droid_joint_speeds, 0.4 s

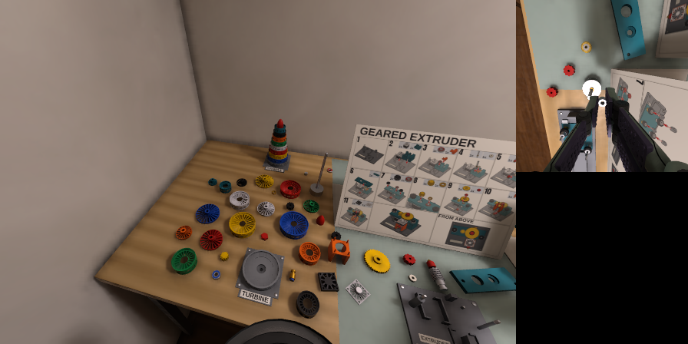R joints 90 103 -86 49 -82 101 -130, 508 -601 121, 0 0 -100, 100 0 0, 10. Torso joints 604. Base. Camera 238 22 522, 73 18 -65, 24 -97 0

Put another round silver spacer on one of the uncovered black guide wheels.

[0.01, 0.00, 0.00, 0.02, 0.00, 0.00, 0.01, 0.94, 0.000, -0.051, -0.172, 0.002]
